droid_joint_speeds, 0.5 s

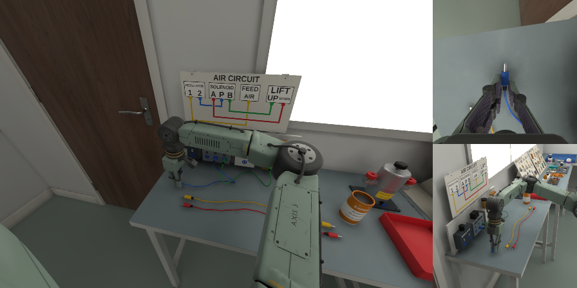R joints 2 102 -86 103 101 -86 3, 545 406 37, 2 10 -99, 99 15 3, 12. Torso joints 568. Base. Camera 233 44 517, 72 41 -55, 50 -87 0

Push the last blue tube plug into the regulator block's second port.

[0.26, 0.13, 0.08, 0.41, -0.47, 0.37, 1.22, 1.00, 0.000, 0.000, 0.000, 0.000]
